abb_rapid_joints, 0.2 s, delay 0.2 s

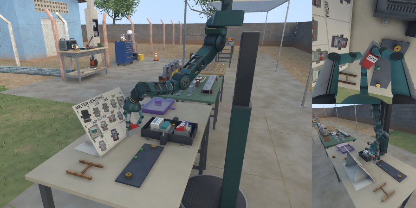R joints -59 49 48 -48 -89 -101, 456 424 137, 13 -6 -99, -91 39 -14, 37, tips 0 -16 146, 27 16 152, -28 16 152. Torso joints 773. Base. Camera -50 1389 646, 33 -88 -34, -94 -35 0
MoveAbsJ [-58.7,48.7,48.2,-47.6,-88.9,-100.5], vmax, fine, tool0;
g_MoveTo 36.5;
Set_thumb [0.0,-15.7,145.9];
Set_index [27.5,15.9,151.7];
Set_middle [-27.9,16.1,151.6];
Set_torso [773.4];
Set_base [0.0,0.0,0.0];

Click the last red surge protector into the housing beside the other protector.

MoveAbsJ [-58.7,48.8,46.6,-47.6,-87.9,-99.5], vmax, fine, tool0;
g_MoveTo 21.7;
Set_thumb [0.0,-14.9,145.5];
Set_index [4.7,2.6,140.7];
Set_middle [-5.0,2.8,141.4];
Set_torso [795.5];
